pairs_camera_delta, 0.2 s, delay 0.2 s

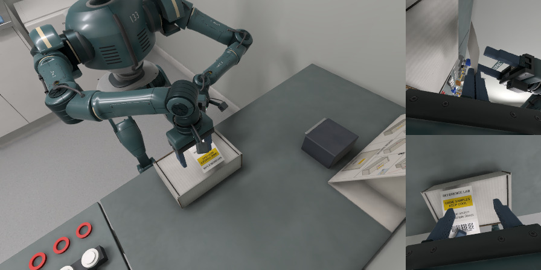R -19 54 656, 11 63 77, -80 52 -31, 75. L -20 3 720, -6 86 -51, -1 -51 -86, 0. Base. Camera 701, -11 -63 -77

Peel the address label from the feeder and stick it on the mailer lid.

R: position x=+0 y=+0 z=+0 | L: position x=-36 y=+11 z=-3 rotation rx=+0.0 ry=+0.1 rz=+0.0 grip=-1 | base forward=+0 left=+0 turn_left=+0.0
